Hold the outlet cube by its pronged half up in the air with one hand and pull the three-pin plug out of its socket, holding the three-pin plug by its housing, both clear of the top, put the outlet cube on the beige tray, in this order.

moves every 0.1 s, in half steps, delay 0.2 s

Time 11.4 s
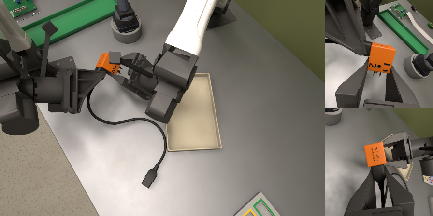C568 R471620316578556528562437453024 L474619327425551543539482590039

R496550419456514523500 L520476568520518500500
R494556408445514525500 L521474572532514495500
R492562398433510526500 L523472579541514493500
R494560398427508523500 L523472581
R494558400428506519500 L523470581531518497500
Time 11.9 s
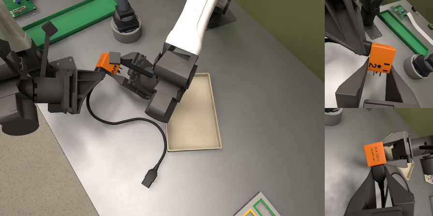C568 R471621316577557528562439452024 L474620327425550543538480590039

R495554405436508519500 L522470577524520501500
R495550411445510518500 L523470573520520504500
R495550411 L523470571520520504500
hold
hold
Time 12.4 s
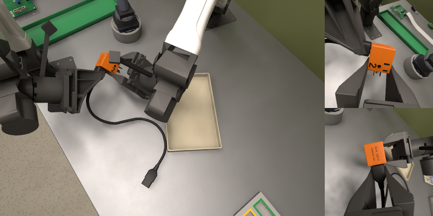C568 R470621316578557528562438453024 L474620328425550543539482590039

hold
R495552413448512521500 L521472570520520502500
R495554411450516524500 L521472570522520501500
R494562400441514526500 L524472577531516497500
R492566388428512527500 L526470584541514493500
R493564386423508524500 L526470586538516494500
R494560388421506521500 L524468583531520497500
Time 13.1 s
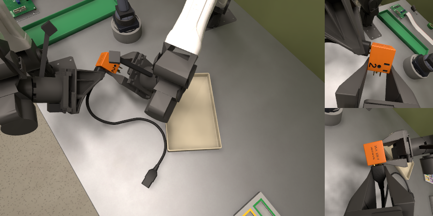C568 R470621316577557528562439451024 L474619328425550543539480590039

R496556399430506519500 L522468577520522504500
R498552407443510518500 L521468572512524509500
R498552407448516521500 L521470570515522505500
R498550409450516522500 L517468561524514501500
R497530432460510514500 L511472535530502496500
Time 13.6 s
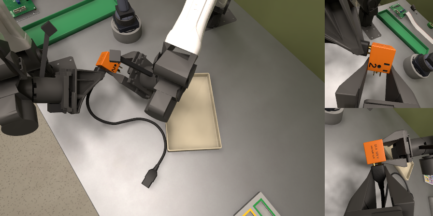C568 R470621316577558527563438453024 L474620329426551544541483589039

R497520450465502509500 L507480524528498492500
R499510467472496504500 L502484517
R503500484482492498500 L496488509505500505500
R504494501497496495500 L496494501493502511500
R502492511509502496500 L497496493487504511500
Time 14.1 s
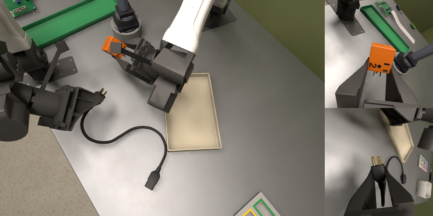C568 R469629303571570505568434468024 L477616338431546556544465583039

R501494513511502496500 L497496493
hold
R502498502502500498500
hold
L500500498498500502500
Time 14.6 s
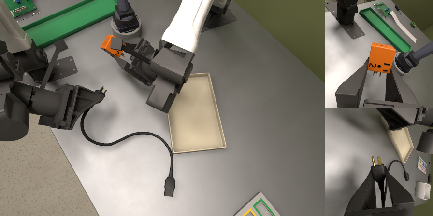C568 R470628304572569507567433467024 L477616337430545555547472584039

R497502505503500503500 L512502490493498496500
R493506511508500510500 L529506480488498489500
R488512518513500517500 L553512467482498482500
R485518523513500523500 L574518455475498474500
R481522529517500526500 L584520447470498469500
R481522531516500528500 L586522443469498466500
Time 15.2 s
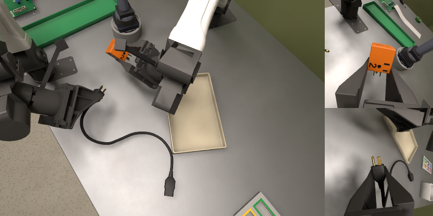C568 R468629306568572510571439464024 L482618334433554550545476586039

R478520532518500529500 L589526440469496466500
R477518532518502531500 L593532441469496466500
R476520534518502531500 L595534441467498466500
R476522534518500531500 L597536444467498466500
R478524532518500529500 L593540441469498466500
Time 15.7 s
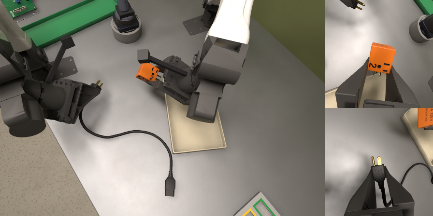C568 R464634313550584521582461458024 L502624320450581531537487592039

R478524532518502529500 L585546441470498469500
R482528527515502524500 L568550452475498474500
R485530521512502519500 L551552466482498482500
R489532514508500512500 L531548482490500490500
R492530508 L514540493
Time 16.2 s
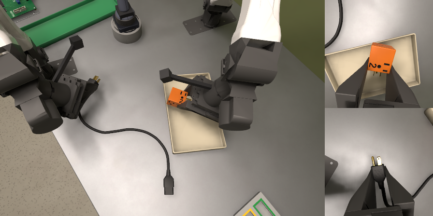C568 R459639320531589532588485454024 L523635307474596508534501594039

R495526505 L504528499498500500500
R497516503 L500516502
R497508503 L500508502
R497504503
hold
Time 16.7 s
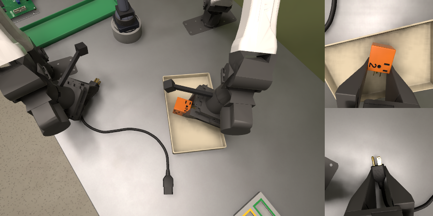C568 R458645321528590535588490454024 L527643305479598503534504594039

hold
R498502502502502502526 L500500498500500500526
hold
hold
hold
R481504510 L500498500
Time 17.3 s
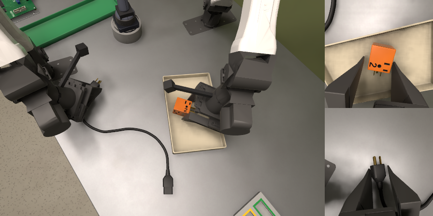C568 R460645321531589534587487453048 L527643305479598503534504594065

R480502508 L500494500
R478484505 L500478500
R477458501 L502452498
R483426494 L506426499
R486402489 L506412501
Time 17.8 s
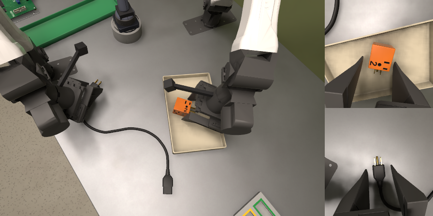C568 R458643321528589535588490453050 L527641305479598504534504594065

R490398488 L505408503
R492418492 L503416503
R493448494 L501438504
R497476497 L500466502
R498492500
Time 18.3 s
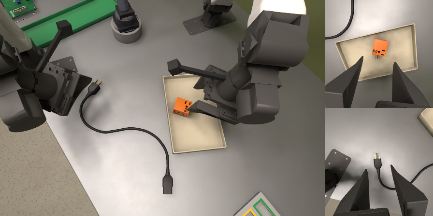C568 R456623318527590535588491453050 L528621305479598503534504594065

hold
hold
hold
hold
hold
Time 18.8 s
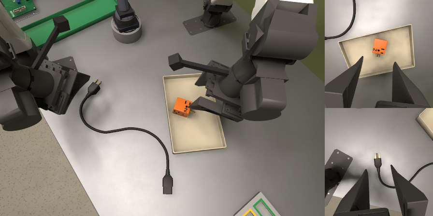C568 R455621318527590535588492453050 L528619305479598503534504594065

hold
hold
hold
hold
hold
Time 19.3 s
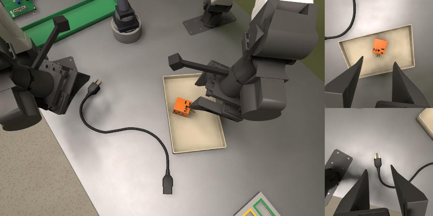C568 R455621318527590535588492453050 L528619305479598503534504594065

done
